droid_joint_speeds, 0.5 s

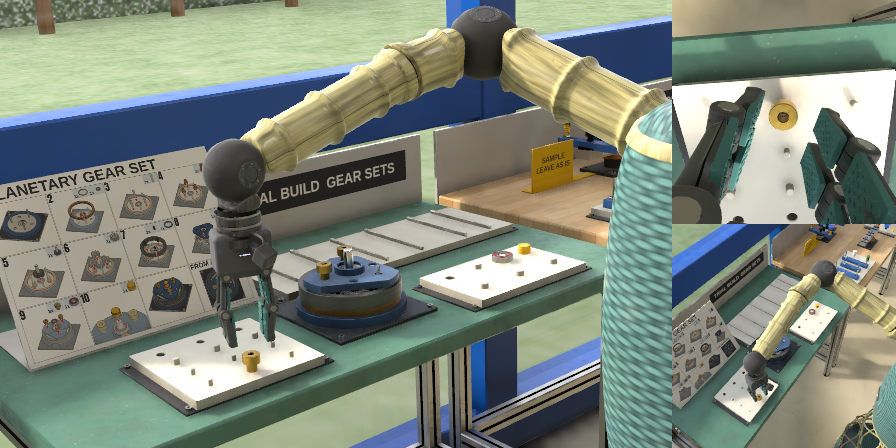R joints 112 13 69 97 -69 -74 113, 691 134 87, 0 0 -100, 59 81 0, 42. Torso joints 561. Camera -224 1076 615, 59 -75 -28, -79 -61 -6

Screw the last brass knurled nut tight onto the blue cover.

[-0.05, -0.01, -0.04, 0.02, -0.06, 0.06, 0.02, 0.63, -0.002]
